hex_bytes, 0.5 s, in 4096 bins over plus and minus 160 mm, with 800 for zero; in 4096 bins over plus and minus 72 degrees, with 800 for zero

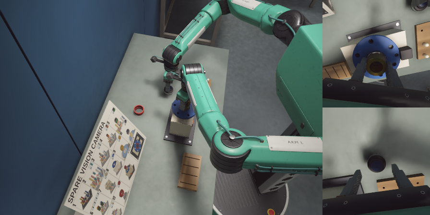R 77 1040 840, -1 100 -1, 22 1 98, 68. L 141 937 644, 0 100 0, 61 0 79, 41. Base. Camera 1115, 3 83 55, 100 -3 0

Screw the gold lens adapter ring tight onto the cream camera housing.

8008008008008008006167FF7FE7FD7FE800E9DFC9800800800
